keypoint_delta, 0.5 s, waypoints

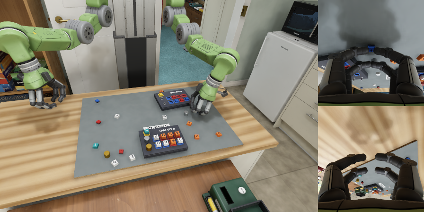R -380 451 546, 24 97 -6, 27 -1 96, 17, tips 18 -17 130, 18 17 130, -18 16 131, -18 -16 130. L 184 520 623, -31 95 -1, 3 0 -100, 9, tips 18 12 131, 18 -12 131, -18 -6 131, -18 6 130. Base. Camera 546, 3 63 78, 100 -4 0

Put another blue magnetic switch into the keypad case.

R500500500499500496501500504t500500500i500500500m500500500r500500500 L433465529502499496497499478t500490494i500515491m500514490r500485491 B500500500
